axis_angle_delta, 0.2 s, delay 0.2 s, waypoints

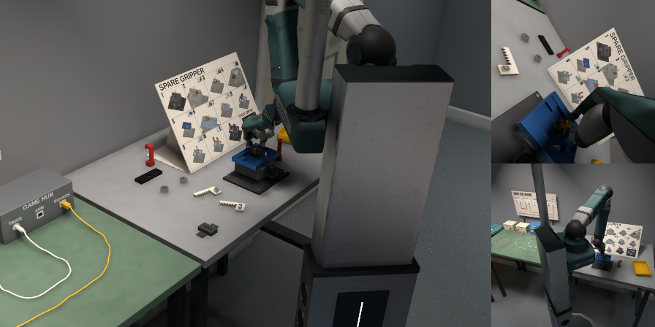R 407 191 105, 21 -17 -96, 67 74 1, 3, tips 14 34 124, 16 59 125, 7 45 63. Base. Camera -1306 515 1017, 86 -15 -49, -14 -99 6

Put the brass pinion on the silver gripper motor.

position: 0.0 0.0 -0.7; rotation: 0.06 0.10 -0.99 0.2; gripper: 0.0; thumb: 0.1 1.0 -0.3; index: 0.1 -1.0 -0.3; middle: 0.0 0.0 0.0
base: 0.0 0.0 0.0
